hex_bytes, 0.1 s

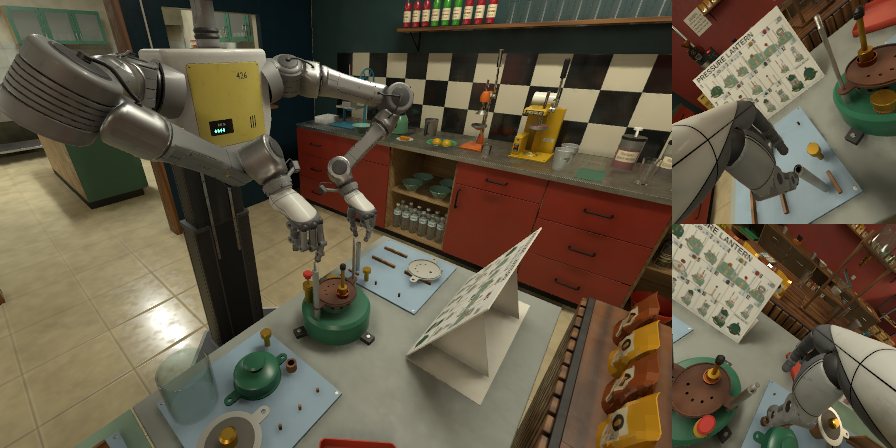R -68 407 612, 0 100 0, 75 0 -66, 33, tips 13 17 134, 16 85 136, 6 47 80, -11 44 72. L 81 548 911, 3 100 -3, -73 4 68, 16, tips 15 -28 134, 16 -72 135, 7 -48 71, -11 -44 66. Base. Camera 700, 0 48 88, 100 0 0

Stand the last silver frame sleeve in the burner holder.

83780F8D7800800800CB87F98188008007D67FF8008008008008008007E07E57887FF81199DD7780080080080080080080080583C8017FD81D800800800
